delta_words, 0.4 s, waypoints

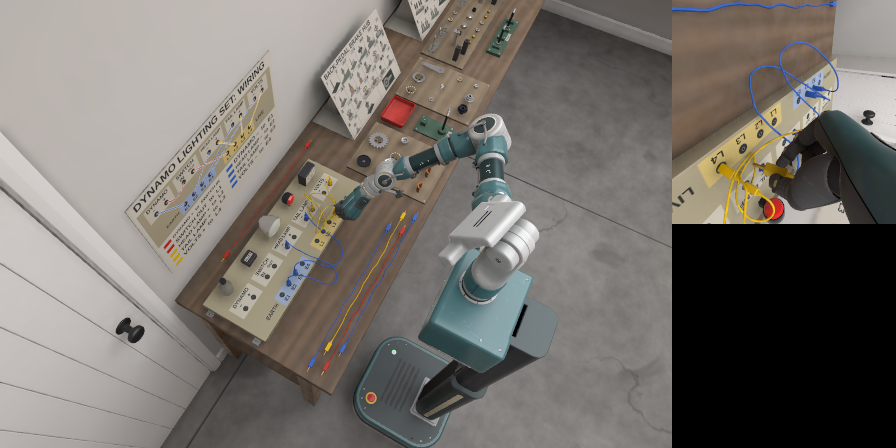R 41 1392 782, -61 69 39, -30 25 -92, 0, tips 16 37 124, 16 59 125, 7 45 63, -10 43 56, -22 42 51. Base. Camera 1482, 2 89 46, 100 -2 0

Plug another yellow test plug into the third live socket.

R left 27 down 26 near 7 tipnear 6 cw 17 tipleft 15t501513496i502487495m500500500r500500500l500500500 B500500500
